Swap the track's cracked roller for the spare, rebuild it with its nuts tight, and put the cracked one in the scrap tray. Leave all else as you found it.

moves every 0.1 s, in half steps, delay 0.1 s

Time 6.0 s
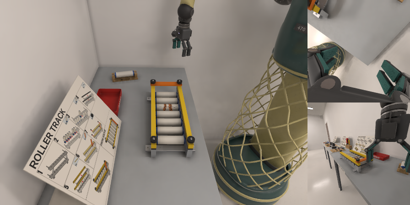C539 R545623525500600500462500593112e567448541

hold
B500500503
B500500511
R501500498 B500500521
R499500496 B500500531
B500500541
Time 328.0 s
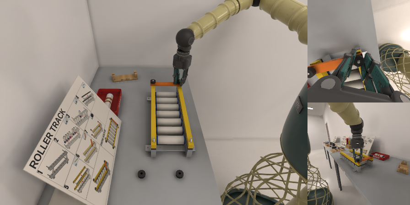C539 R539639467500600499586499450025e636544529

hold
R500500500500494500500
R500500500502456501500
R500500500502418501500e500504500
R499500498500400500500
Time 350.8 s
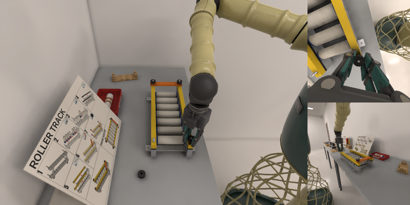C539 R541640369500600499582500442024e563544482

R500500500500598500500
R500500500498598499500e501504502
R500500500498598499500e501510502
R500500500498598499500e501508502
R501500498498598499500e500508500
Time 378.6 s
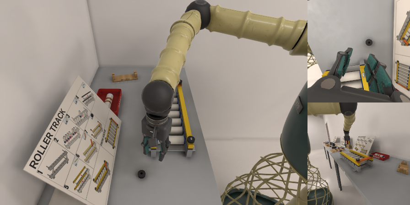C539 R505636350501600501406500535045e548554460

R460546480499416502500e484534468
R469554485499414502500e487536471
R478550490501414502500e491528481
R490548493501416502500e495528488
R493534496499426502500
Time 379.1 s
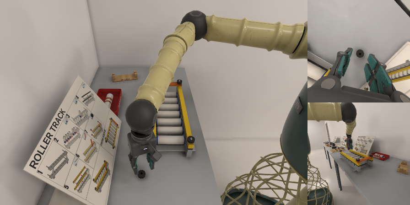C539 R495648345500600500407500464045e543563451

R498528499500442500500
R500514500500466500500
Re501514502
hold
hold
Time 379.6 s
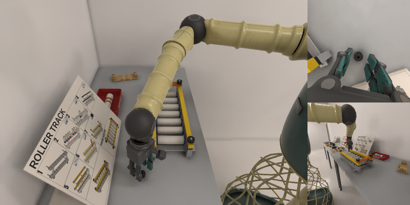C539 R494655344500600500437500422045e543566450

hold
hold
R499516502500508500500
R498534501500516500500
R498538499500520500500
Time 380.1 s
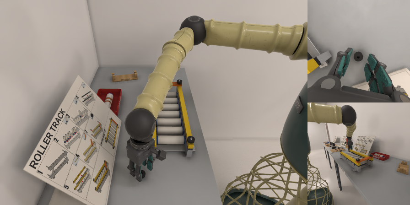C539 R494655344500600500437500423045e543567450

R498528499499518502500e499520496
R500514500499510502500e501516502
R502504501500504500500
hold
R501498498500500500460
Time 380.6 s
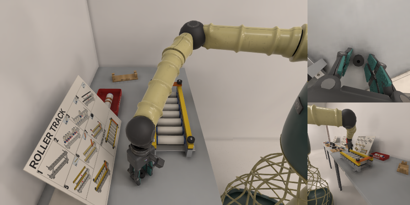C539 R494663344499600500426500432045e543571449

R501500498500500500460
R500500500500500500460
R500500500500500500473
hold
hold
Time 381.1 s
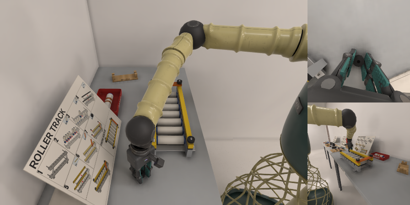C539 R494662344499600500426500432026e543571449

R500480500500494500500
R500456500500484500500
R501434502500462500500e504464514
R505420505500440500500e506462516
R507412510501430498500e508452517
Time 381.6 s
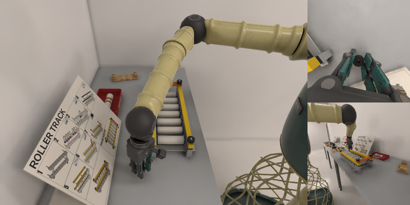C539 R494652344499600500442499418026e543565450

R506408514500428500500e512446524
R514414525502428499500e517454534
R515412535502428501500e522450540
R526428549501428498500e529466552
R528438562501428498500e536472562
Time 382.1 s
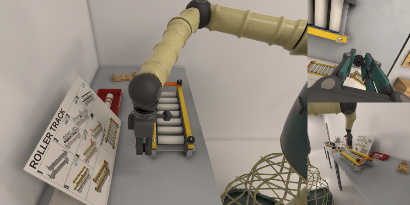C539 R497628351498600500507500400026e547552458

R532460569501428498500e540480565
R533482566502430499500e538496563
R525502551502438499500e528510547
R514518531502452499500e517512528
R506516514501472498500e507512512
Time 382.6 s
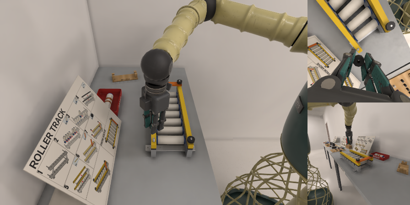C539 R504621366499600499561500421026e557549475

R503506505e503504505
Re501500502
hold
hold
hold
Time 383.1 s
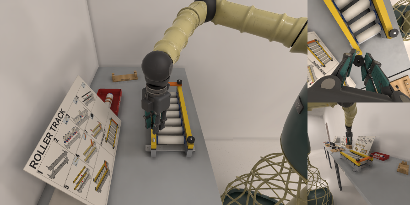C539 R505623369500600499570499429026e558550477

R499518498
R497538497
R496548499e495528496
R498546499e496530499
R502538501
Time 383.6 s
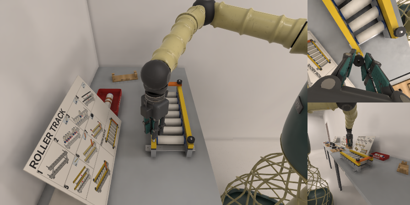C539 R505631368500600499570499429026e557554476

R502528501
R500518500
R498512499
R500510500
R500508500
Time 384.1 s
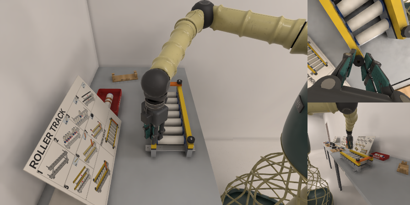C539 R505637368500600499570499429026e556557476

R500506500
hold
hold
R500508500e500510500
R500516500500506500500e500514500
R500512500500542500500e499508498
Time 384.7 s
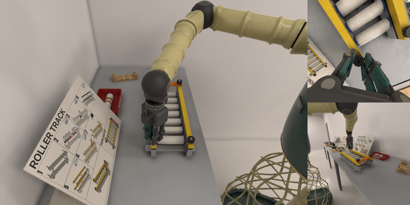C539 R505639368500600499570499429026e556558476

R500502500500582500500e500500500
R500502500500600500500e500502500
R500502500500604500500e498506499
R500502500500604500500e500506500
R500502500499604502500e499502498
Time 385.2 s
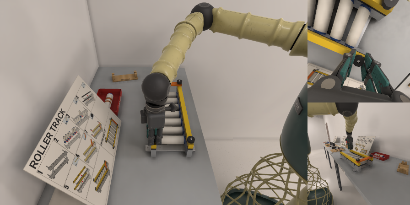C539 R505640368500600500507500400025e556560475

R500502500499604502500e500504500
R500502500498602501500e501502502
R500502500498602501500e501502502
R500502500498604501500e503506505
R500502500498604501500e503506505
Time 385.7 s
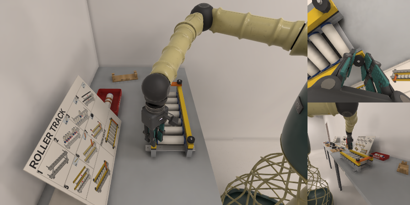C539 R505640368500600501422500438025e556560475

R500502500498604501500e502506501
R500502500499602502500e501506502
R500502500499602502500
R500502500499602502500e500502500
R500502500499604502500e501510502
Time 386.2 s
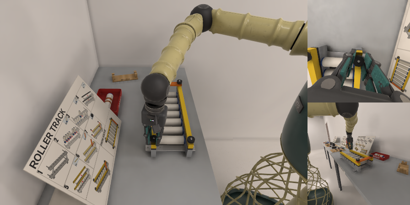C539 R505640368500600501405500530025e556560475

R500502500499602502500e501510502
R500502500499602502500
R500502500499602502500e500504500
R500502500500604500500e501510502
R500502500500604500500
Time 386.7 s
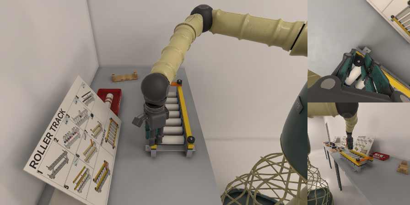C539 R505640368501600500471500596025e556562475

R500502500499602502500e501506502
R498502499500602500500
R498502499498602499500e501506502
R500502500499604502500e503508505
R500502500499602502500e503510503
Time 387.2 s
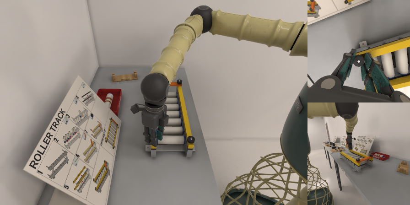C539 R505640368501600500563499577025e556563475

R500502500498602501500
R500502500498596501500e501502502
R500502500499560502500
hold
hold
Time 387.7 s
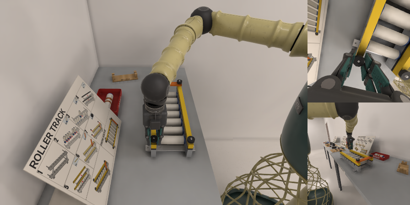C539 R505640368501600500600499507025e556564476

R500502500500500500500
hold
hold
R500502500500498500512
hold
